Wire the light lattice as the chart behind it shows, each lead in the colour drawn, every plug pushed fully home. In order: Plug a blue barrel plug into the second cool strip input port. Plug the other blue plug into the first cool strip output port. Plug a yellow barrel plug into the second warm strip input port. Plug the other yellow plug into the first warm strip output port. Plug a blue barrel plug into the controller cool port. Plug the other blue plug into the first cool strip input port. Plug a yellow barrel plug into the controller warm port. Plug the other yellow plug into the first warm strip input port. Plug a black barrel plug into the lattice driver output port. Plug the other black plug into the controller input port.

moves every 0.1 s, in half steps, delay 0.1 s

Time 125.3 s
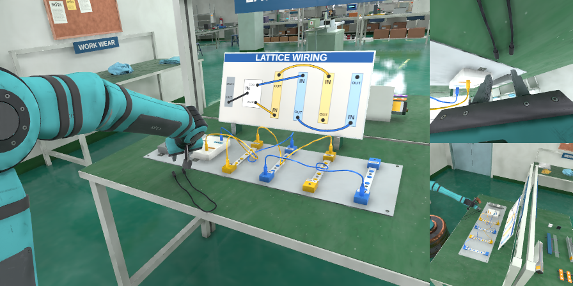C523 R459614491475570567406500465041

R502524501512512502500
hold
hold
R499500498
hold
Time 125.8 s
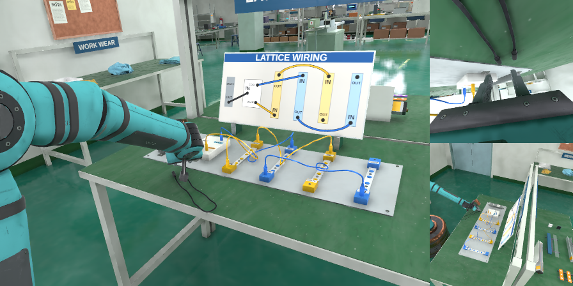C523 R459618491480564574404500474041

hold
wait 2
R500506500503498503479
R501514502507496504500
R501526502510496503500
R499530502508498502500
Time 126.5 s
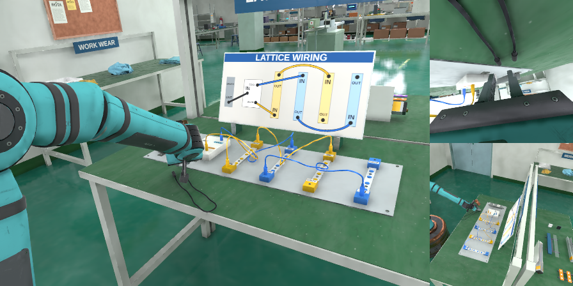C523 R459620491479563575404500473020

R498528499
R499522498
R501518498
R501512498
hold
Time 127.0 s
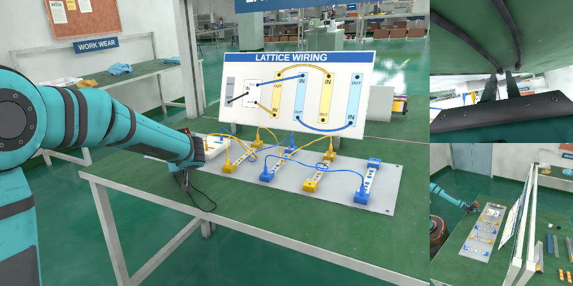C523 R460625491477560577404500472020

R498502499
hold
R499498498500500500480
hold
hold
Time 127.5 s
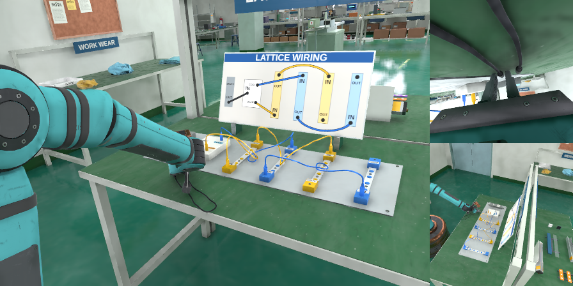C523 R459627492477560577404500472011

hold
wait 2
R499480504498504499500
R497460510492508498500
R496442513485516496500
R498434516477522494500
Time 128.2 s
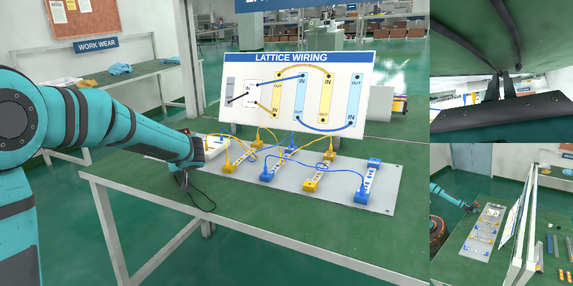C523 R460624492479561576404499474011

R500428516472528495500
R500426516470530495500
R499424516468532496500
R500420516468534498500
R500416516466536499500
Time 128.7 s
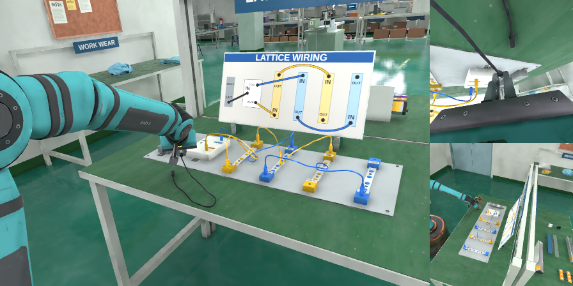C523 R459609496495576564400499493011

R499414516464538500500
R500412514464538500500
R497412514464538502500
R496412517464538506500
R491414520465538508500
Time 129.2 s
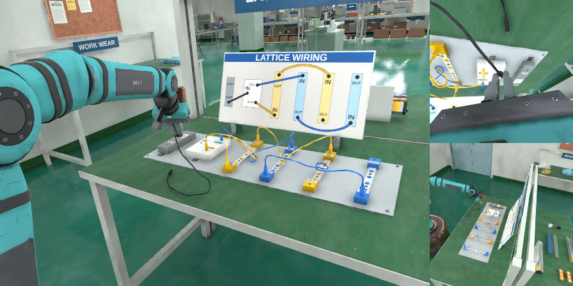C523 R459594499507589545401500516010

R489416525465536510500
R486420531466536512500
R482428540465536516500
R477440552466536518500
R473456561467536519500
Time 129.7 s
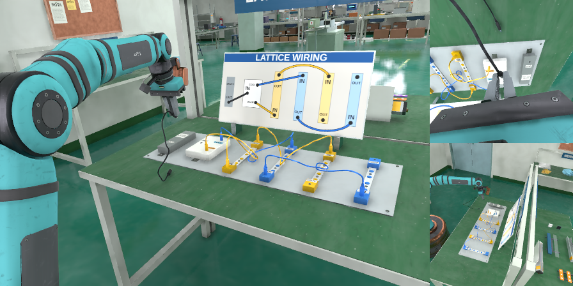C523 R456578505509598520409500541010

R471480569469536518500
R468502572470536520500
R470528570469536523500
R470546564472534526500
R473560556473534527500
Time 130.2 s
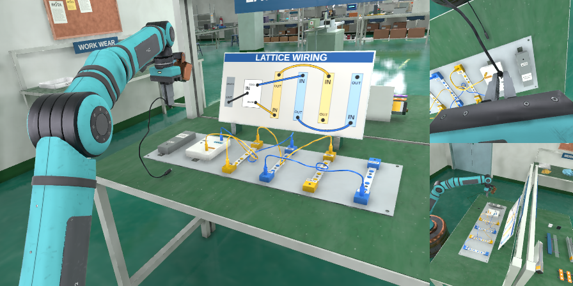C523 R451574519498600497423500564010

R474568548475536529500
R476574541476536530500
R478578537477536531500
R481578533480536530500
R482578531482536531500
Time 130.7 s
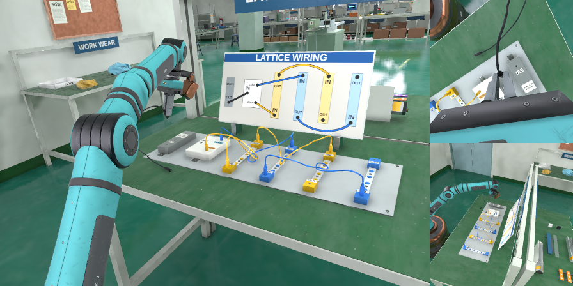C523 R445588529476596482441500581010

R482578531484536532500
R482576531485534533500
R483568529487532529500
R485558524490528526500
R488548519494520519500
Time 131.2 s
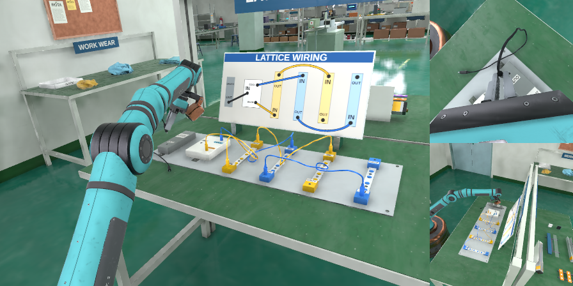C523 R441605537450584481464500593010

R492538516498514512500
R495524509498506506500
hold
hold
hold
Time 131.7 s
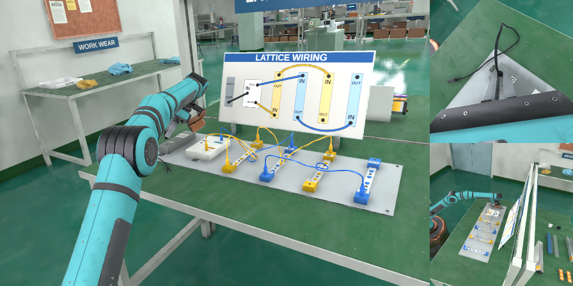C523 R439612539442580483472500596010

R501502498
R501508498
R501512498
R501512496
R501510496
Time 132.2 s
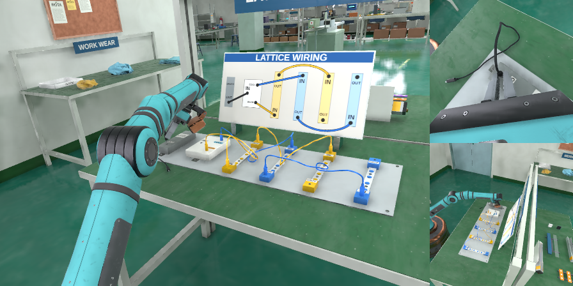C523 R439613539443580483472500596010

R501510496
R499512498
R499514498
R499518498
R501526498501500498500
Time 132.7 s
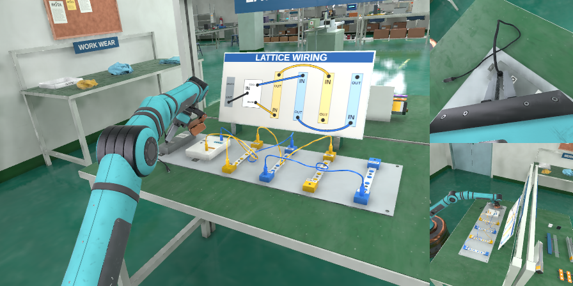C523 R439616539442580483472500596010

R501534498501500496500
R499538498502500494500
R499538498500500492500
R499534498
R499514498497500497500
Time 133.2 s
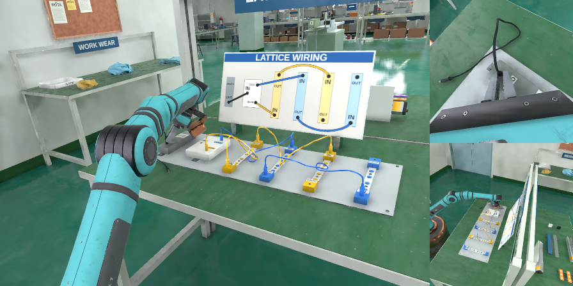C523 R439617539442580485472498596011

R501498498498500501500
R501494498498500501500
hold
hold
hold
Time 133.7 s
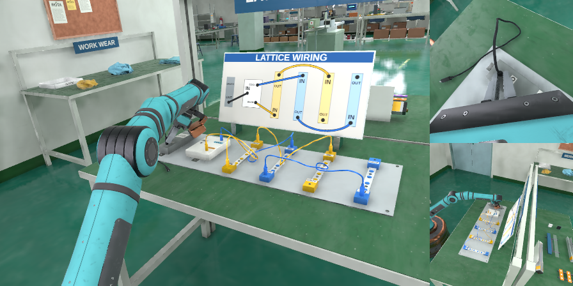C523 R439618539442579483472500596010

R501492498500500500516
hold
hold
hold
hold
hold
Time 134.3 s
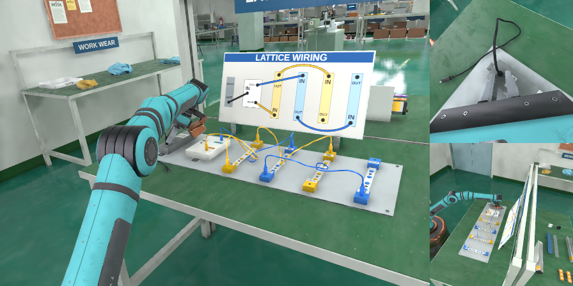C523 R439617539442580483472500596027

R502498499
R515484500
R529466502500498500500
R537446488504490495503
R534436468505480491504
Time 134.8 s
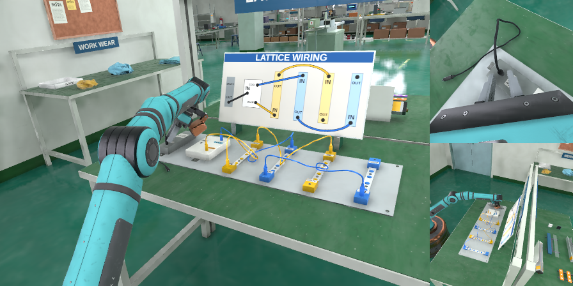C523 R441615540442580483472500596027

R519446439506468487500
R504464419505460487500
R495484414504454489500
R493494420504452491503
R494498431504452493500
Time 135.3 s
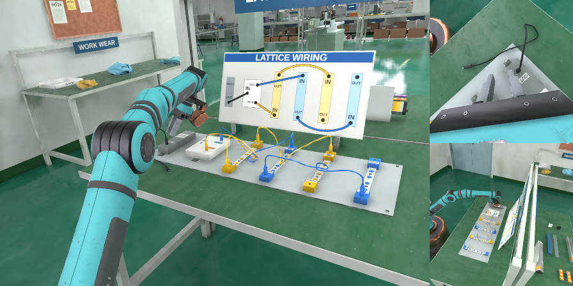C523 R445607529453584474452500588031

R495498440503452495500
R496498445502452497500
R496498449503450497500
R498500453503450497500
R498498456503452497503
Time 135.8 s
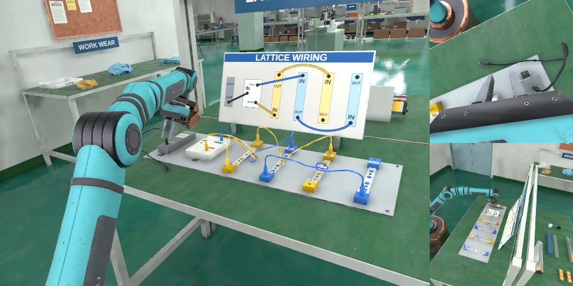C523 R444607517466586463426500567034

R498500458502452499500
R500502461502452499500
R500502463502452499500
R500504464502452499500
R500506468500452500500
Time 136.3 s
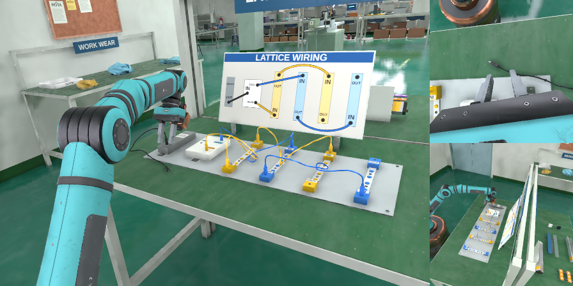C523 R443608509482587455407500538037

R502506468500452500500
R503508470502452500500
R501510471502450500503
R501512474502450500500
R501512476500450500500
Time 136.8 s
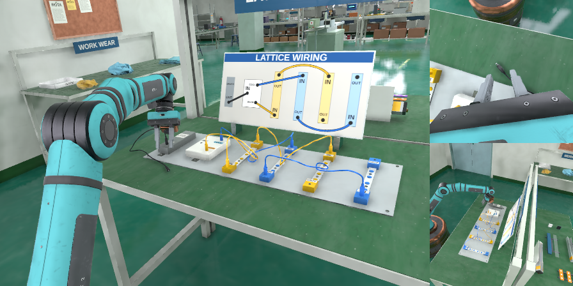C523 R443610503498588452400500504039

R505514478500452500500
R504516480502452500500
R503518482502452500500
R503518486502452500500
R503518490500456500500
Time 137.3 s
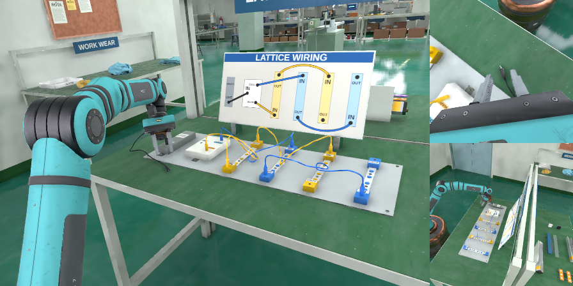C523 R444613499514588455405500470040

R503518493500462500500
R503518495500472500500
R501522494502480501500
R502518497502488501500
hold
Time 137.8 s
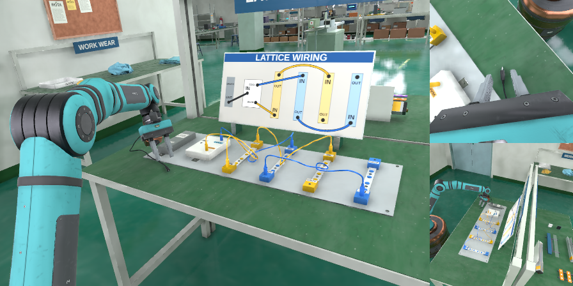C523 R444618497525588460415500447040

hold
hold
hold
R502504497495500497481
R502512497492500494500
R501524498490500493500
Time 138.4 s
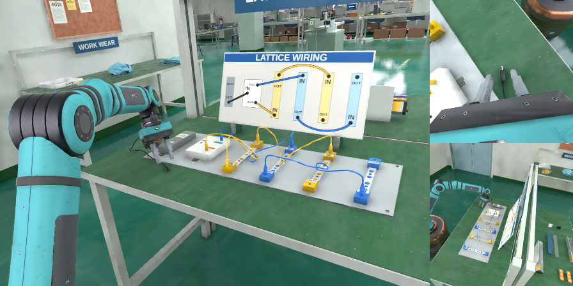C523 R444619497526588460417500445036

R501530498
R502528497
R502524497498500499500
R502516497
R501512498
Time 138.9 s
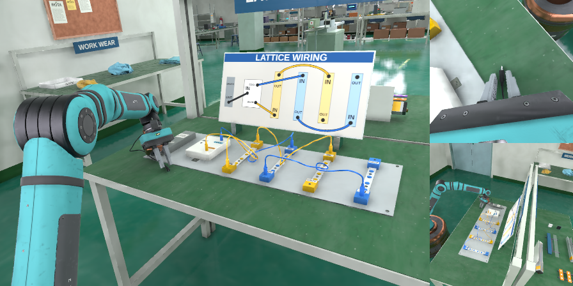C523 R444625497529585456417500445021

hold
R499502497
hold
R499498497500500500480
hold
